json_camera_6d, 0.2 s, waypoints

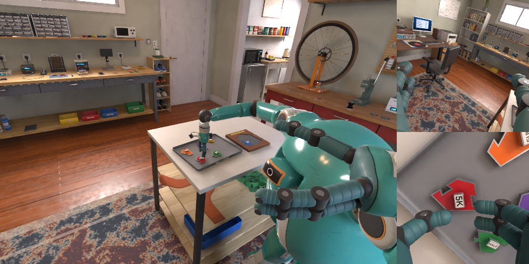R 24 124 1182, -5 88 47, -9 -47 88, 26, tips 0 -22 129, 12 21 130, -12 21 131. L 109 35 280, -91 -17 39, 41 -60 69, 126, tips 0 75 145, 12 -74 147, -12 -74 147. Base. Camera 693, 5 -89 -45
{"right": {"position": [0.024, 0.124, 1.182], "rotation": [-0.995, -0.002, -0.101, -0.088, -0.471, 0.878], "gripper": 0.026, "thumb": [0.000, -0.022, 0.129], "index": [0.012, 0.021, 0.130], "middle": [-0.012, 0.021, 0.131]}, "left": {"position": [0.109, 0.035, 0.280], "rotation": [-0.121, -0.780, -0.614, 0.406, -0.603, 0.687], "gripper": 0.126, "thumb": [0.000, 0.075, 0.145], "index": [0.012, -0.074, 0.147], "middle": [-0.012, -0.074, 0.147]}, "base": [0.000, 0.000, 0.000]}

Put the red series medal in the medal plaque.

{"right": {"position": [0.020, 0.137, 1.182], "rotation": [-0.989, 0.026, -0.144, -0.141, -0.456, 0.879], "gripper": 0.026, "thumb": [0.000, -0.022, 0.129], "index": [0.012, 0.021, 0.130], "middle": [-0.012, 0.021, 0.131]}, "left": {"position": [0.109, 0.035, 0.280], "rotation": [-0.121, -0.780, -0.614, 0.406, -0.603, 0.687], "gripper": 0.126, "thumb": [0.000, 0.075, 0.145], "index": [0.012, -0.074, 0.147], "middle": [-0.012, -0.074, 0.147]}, "base": [0.000, 0.000, 0.000]}
